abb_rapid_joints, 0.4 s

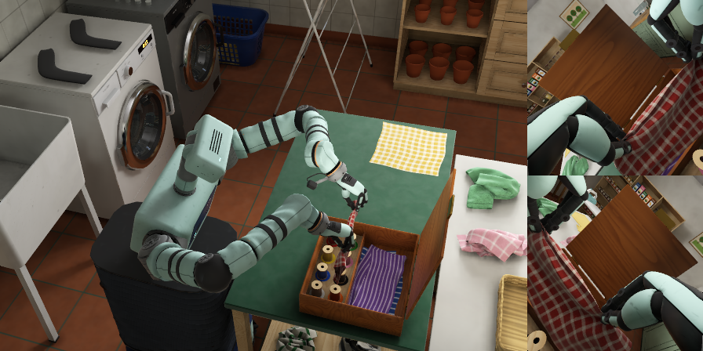R joints 139 59 -95 102 -123 74 -130, 614 -67 235, 19 5 -98, 97 16 19, 0, tips 13 34 105, 20 41 105, 3 39 106. L joints 111 59 -58 103 96 -100 90, 618 85 238, 19 -3 -98, -97 16 -20, 0, tips 14 -27 104, 17 -39 104, 2 -38 105. Torso joints 112. Base. Camera 792 -1129 1550, -26 67 -69, 95 31 -5
T_ROB_R: MoveAbsJ [139.2,59.3,-95.4,102.1,-122.6,73.9,-130.1], vmax, fine, tool0;
T_ROB_R: g_MoveTo 0.0;
T_ROB_R: Set_thumb [13.3,33.7,105.2];
T_ROB_R: Set_index [19.6,41.3,105.3];
T_ROB_R: Set_middle [3.5,38.9,106.2];
T_ROB_L: MoveAbsJ [111.4,59.3,-58.0,103.3,95.9,-99.6,90.5], vmax, fine, tool0;
T_ROB_L: g_MoveTo 0.0;
T_ROB_L: Set_thumb [13.6,-26.9,103.9];
T_ROB_L: Set_index [16.6,-39.0,104.4];
T_ROB_L: Set_middle [2.3,-37.8,105.1];
Set_torso [112.0];
Set_base [0.0,0.0,0.0];

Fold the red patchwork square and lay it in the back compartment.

T_ROB_R: MoveAbsJ [139.1,59.6,-95.4,102.3,-122.5,73.8,-130.1], vmax, fine, tool0;
T_ROB_R: Set_thumb [15.2,55.6,95.7];
T_ROB_R: Set_index [15.6,27.4,98.6];
T_ROB_R: Set_middle [4.7,31.7,102.1];
T_ROB_L: MoveAbsJ [111.6,59.0,-58.2,103.0,95.9,-99.8,90.6], vmax, fine, tool0;
T_ROB_L: Set_thumb [15.1,-45.1,97.7];
T_ROB_L: Set_index [16.3,-26.7,98.3];
T_ROB_L: Set_middle [4.2,-31.9,101.6];
Set_base [-0.1,0.8,0.0];
